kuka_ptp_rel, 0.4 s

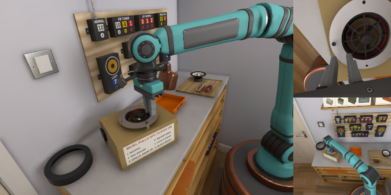R joints -37 7 87 0 85 156, 599 401 1000, 0 -1 -100, 88 -48 0, 18. Camera 377 824 1301, 43 -78 -46, -90 -43 -10

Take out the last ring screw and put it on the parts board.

PTP_REL {A1 -0.97, A2 1.00, A3 -1.38, A4 -0.29, A5 0.05, A6 3.05}
